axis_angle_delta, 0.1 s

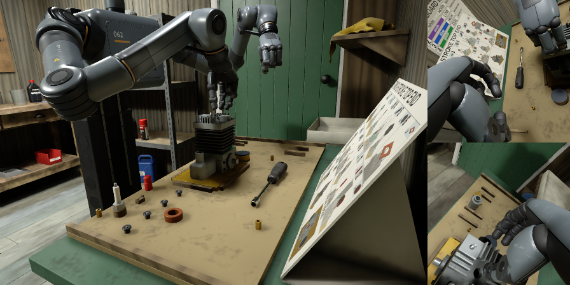R 448 3 205, -2 -15 -99, -4 99 -15, 37, tips 17 20 123, 26 73 125, 6 73 125, -13 40 67. L 518 195 283, 0 0 -100, -55 84 0, 10, tips 18 -28 107, 26 -65 109, 6 -44 75, -13 -40 67. Base. Camera 848 -650 301, -53 81 -26, 84 54 -5

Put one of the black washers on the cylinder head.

right position: 0.0 0.0 1.4; thumb: 0.0 -0.1 0.0; index: 0.0 0.0 0.0; middle: 0.0 0.0 0.0; ring: 0.0 0.0 0.0
left position: 0.0 0.0 0.0; gripper: 1.0; thumb: 0.0 0.0 0.0; index: 0.0 0.0 0.0; middle: 0.0 0.0 0.0; ring: 0.0 0.1 0.0
base: 0.0 0.0 0.0
